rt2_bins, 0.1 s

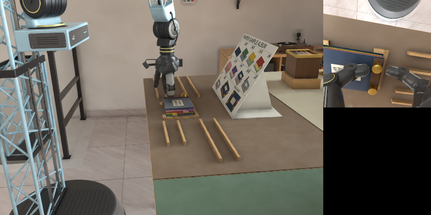R 546 -54 46, -1 -1 -100, -18 98 0, 32, tips 0 -29 158, 30 125 156, 0 27 160, -30 125 157. Camera 526 -1330 448, -1 94 -34, 100 -1 -3

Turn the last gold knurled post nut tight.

0 128 128 128 129 128 165 200 128 128 128 128 128 128 128 128 128 128 128 128
